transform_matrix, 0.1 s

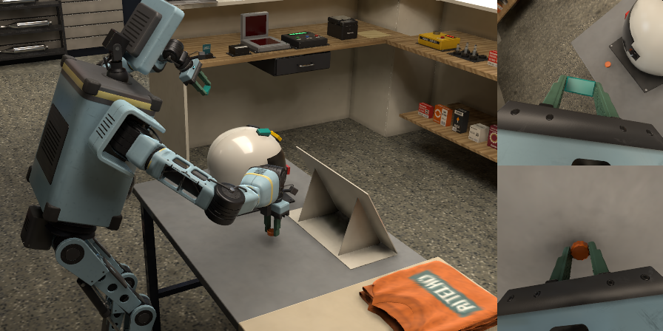R 501 -320 43, 0 0 -100, 30 -95 0, 30. L 540 316 366, 61 -6 -79, -62 -65 -43, 47. Base. Camera -420 -1909 1139, 42 80 -42, 89 -46 0
right matrix: 0.955 0.298 0.002 0.501 0.298 -0.955 0.004 -0.320 0.003 -0.003 -1.000 0.043; gripper: 0.030
left matrix: 0.491 -0.620 0.612 0.540 -0.755 -0.653 -0.056 0.316 0.434 -0.435 -0.789 0.366; gripper: 0.047
base: 0.000 0.000 0.000

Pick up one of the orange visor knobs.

right matrix: 0.939 0.341 0.046 0.503 0.341 -0.940 0.008 -0.320 0.046 0.008 -0.999 0.091; gripper: 0.017
left gripper: 0.033
